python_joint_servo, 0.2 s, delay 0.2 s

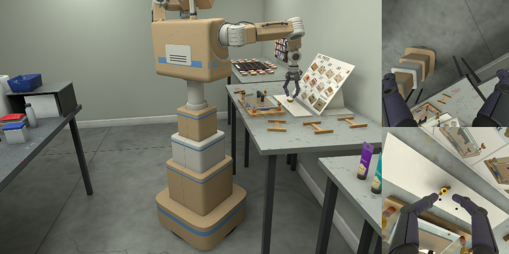R joints 97 41 -126 78 -60 10 -128, 433 -393 879, 0 0 -100, -23 -97 0, 28, tips 0 -23 146, 0 22 147. L joints 143 43 -141 90 -81 35 -47, 391 429 1130, 0 0 -100, 98 18 0, 126, tips 0 101 127, 0 -103 129. Torso joints 555. Base. Camera -1158 -1090 1412, 65 65 -40, 68 -73 -6
right.servo_j([1.690, 0.715, -2.191, 1.367, -1.042, 0.182, -2.228])
right.gripper.move(0.028)
right.move_thumb(0.000, -0.023, 0.146)
right.move_index(0.000, 0.022, 0.147)
left.servo_j([2.495, 0.752, -2.454, 1.565, -1.414, 0.616, -0.813])
left.gripper.move(0.126)
left.move_thumb(0.000, 0.101, 0.127)
left.move_index(0.000, -0.103, 0.129)
torso.move(0.555)
base.move(0.000, 0.000, 0.000)

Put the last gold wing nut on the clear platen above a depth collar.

right.servo_j([1.653, 0.697, -2.196, 1.335, -1.012, 0.178, -2.246])
right.gripper.move(0.027)
right.move_thumb(0.000, -0.022, 0.146)
right.move_index(0.000, 0.021, 0.147)
left.move_thumb(0.000, 0.102, 0.126)
